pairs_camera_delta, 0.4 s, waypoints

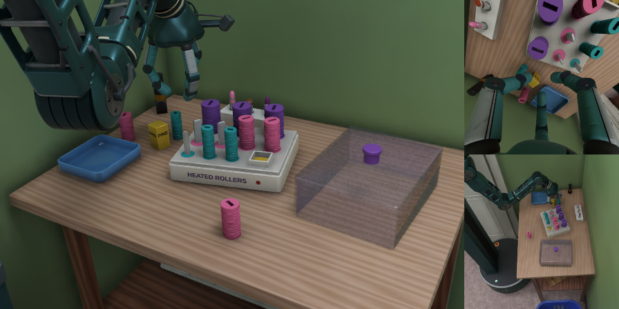R -95 -125 990, 4 84 55, -48 50 -72, 37, tips 0 -27 152, 23 13 153, -23 13 152. Camera 1309, -5 -87 -49

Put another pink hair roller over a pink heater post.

position x=-114 y=-9 z=+69 rotation rx=-4.1 ry=-11.9 rz=-8.0 grip=-1 thumb thumb_x=+0 thumb_y=+1 thumb_z=+0 index index_x=-1 index_y=+0 index_z=+0 middle middle_x=+0 middle_y=+0 middle_z=+0
